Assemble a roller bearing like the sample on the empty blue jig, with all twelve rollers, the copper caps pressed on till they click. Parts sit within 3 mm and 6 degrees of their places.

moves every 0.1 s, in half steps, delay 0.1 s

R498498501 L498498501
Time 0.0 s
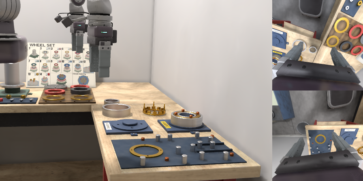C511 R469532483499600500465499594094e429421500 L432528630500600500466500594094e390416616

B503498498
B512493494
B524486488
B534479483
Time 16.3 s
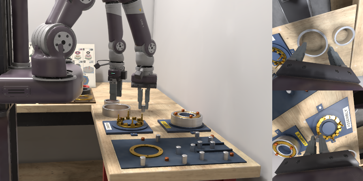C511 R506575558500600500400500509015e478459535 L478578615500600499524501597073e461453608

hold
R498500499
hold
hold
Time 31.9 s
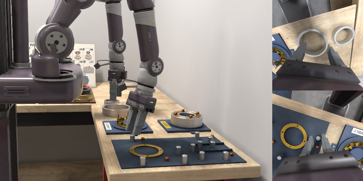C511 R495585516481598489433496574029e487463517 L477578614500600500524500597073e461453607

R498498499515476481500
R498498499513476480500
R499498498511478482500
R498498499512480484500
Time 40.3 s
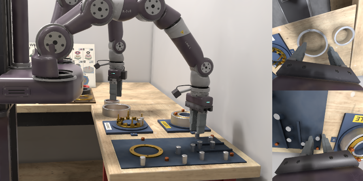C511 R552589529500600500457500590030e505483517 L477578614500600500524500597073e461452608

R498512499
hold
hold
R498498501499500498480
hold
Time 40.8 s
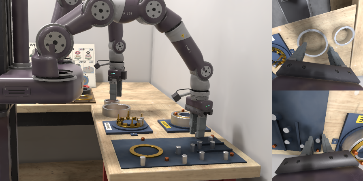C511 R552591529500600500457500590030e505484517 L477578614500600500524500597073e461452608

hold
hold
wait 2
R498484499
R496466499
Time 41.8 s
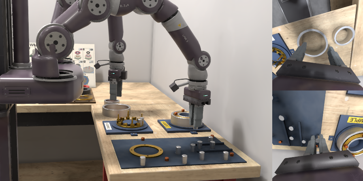C511 R548578531501600500457501590015e498470517 L477578614500600500524500597073e461452608

R405480530
R401494532
R399498532
R399500532
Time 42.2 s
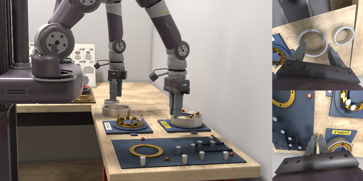C511 R528575537502600500457501590015e487461522 L477578614500600500524500597073e461452608

R398500530
R400500530
R410500529501500504500
R424500525
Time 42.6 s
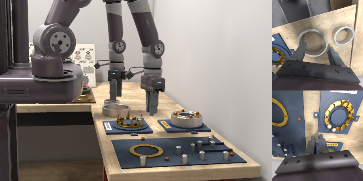C511 R505575545501600500457501590015e477456526 L477578614500600500524500597073e461452608

R446500516
R467502508
R482504503
R494504500
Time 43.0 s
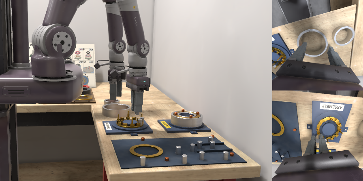C511 R498575547500600500457500590015e474455528 L477578614500600500524500597073e461453608

R498504499
hold
R498500501
R498500499
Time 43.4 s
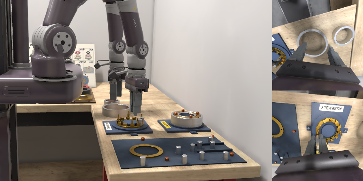C511 R497576547500600500457500590015e474456529 L477578614500600500524500597073e461452608

hold
hold
hold
R499514498
R499530498
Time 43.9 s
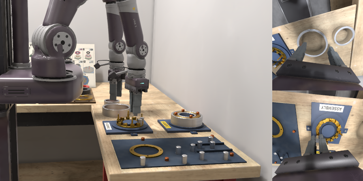C511 R497577547500600500457500590015e475457529 L477578614500600500524500597073e461452608

R499538498
R499536498
R498528499
R498520499
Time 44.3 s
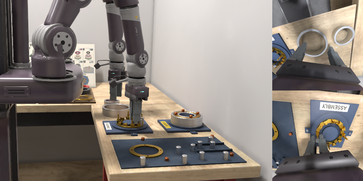C511 R497585547500600500457500590015e478463532 L477578614500600500524500597073e461452608

hold
hold
hold
R499500498500500500510
R499500498500500500507
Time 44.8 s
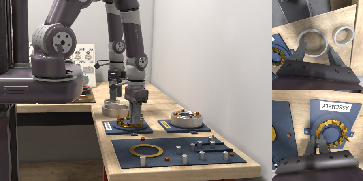C511 R497587547500600500457500590016e479464533 L477578614500600500524500597073e461452608

hold
hold
R498490499
R498478499
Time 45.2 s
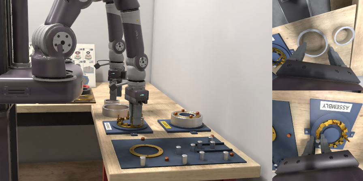C511 R497587547500600500457500590022e479463532 L477578614500600500524500597073e461452608

R498466499
R498454499
R508460483500504500500
R526480453500512500500
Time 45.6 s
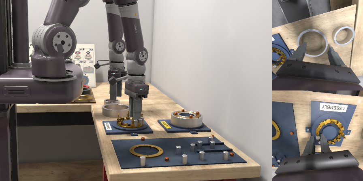C511 R498579547500600500457500590022e475457529 L477578614500600500524500597073e461452608

R543494429500520500503
R551500412500526500500
R553500405499528498500
R553498405498528499500
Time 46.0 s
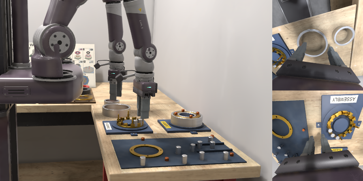C511 R507578531500600501472499596025e482457517 L478578614500600500524500597073e461452608

R553498405498528499500
R554498402498528499500
R555500404498528499504
R553504405498526501500
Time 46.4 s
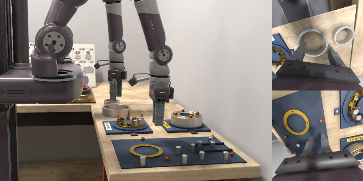C511 R519577512500600501492499600025e488459505 L477578614500600500524500597073e461452608

R547514413498522501500
R539528428498516499500
R530534447498510499500
R516530470
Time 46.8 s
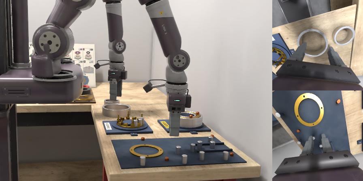C511 R528582495499600501507500600029e494465496 L477578614500600500524500597073e461452608

R506520486
R500508494499500498500
R499500498
hold
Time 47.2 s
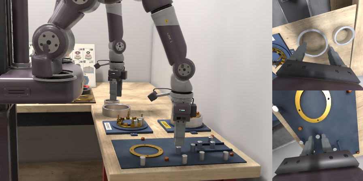C511 R530585492500600500508500600029e496467494 L477578614500600500524500597073e461452608

hold
hold
R496510501
R494520502
R496524501
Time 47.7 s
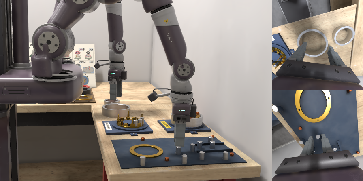C511 R530588492500600500508500600029e497469495 L477578614500600500524500597073e461452608

R498520501
R498512501
hold
hold
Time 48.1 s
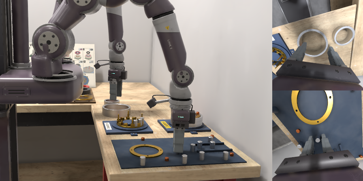C511 R530591493500600500508500600029e498471495 L478578614500600500524500597073e461452608

R498498501499500498481
hold
hold
hold
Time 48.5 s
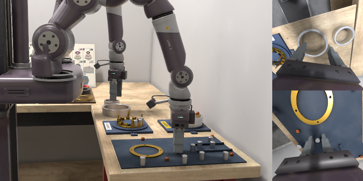C511 R530591493501600500508500600029e498471495 L477578614500600500524500597073e461452608

hold
hold
hold
hold
R498480499
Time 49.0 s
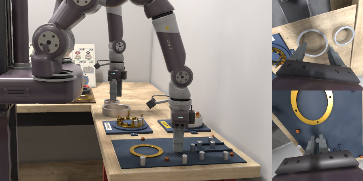C511 R530591493501600500508500600015e498471495 L477578614500600500524500597073e461452608

R497460503
R486436517
R473424535
R456440561501500502500
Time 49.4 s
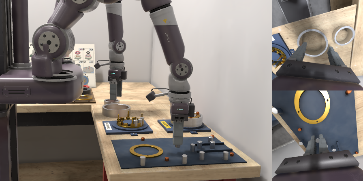C511 R528581495501600500508500600015e491461497 L478578614500600500524500597073e461452608

R441466582
R434488593
R434496595
R434498593
